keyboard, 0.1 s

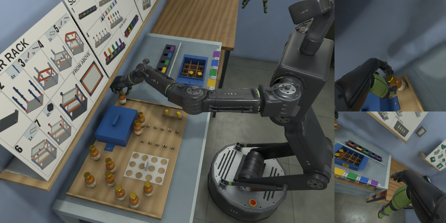R 461 611 1262, 0 100 0, -88 0 48, 96, tips 15 -12 123, 21 106 124, 4 106 125, -13 107 122, -28 104 102. L -232 867 895, -17 98 5, 96 18 -23, 37, tips 15 -21 124, 24 -72 125, 7 -73 125, -10 -41 66, -21 -39 60. Base. Camera 1778, 0 75 66, 100 0 0

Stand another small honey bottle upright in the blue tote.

L> x2 thumb 0 -3 0 index 0 3 0 middle 0 3 0
